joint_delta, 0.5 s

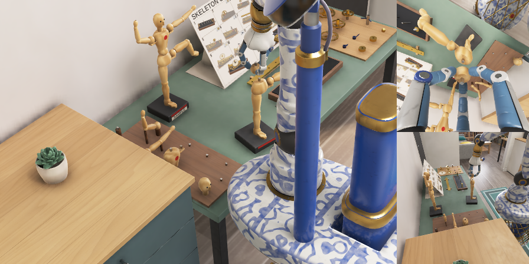R joints 38 -1 -4 120 7 54 -129, 363 -225 1033, 15 -2 -99, 11 99 0, 27, tips 0 -23 145, 18 10 145, -18 11 145. Torso joints 510. Base. Camera -543 1024 2121, 52 -55 -65, -77 -63 -8

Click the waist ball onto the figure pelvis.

R507506493504497494485485t500512494i484491491m515489491 B500500500
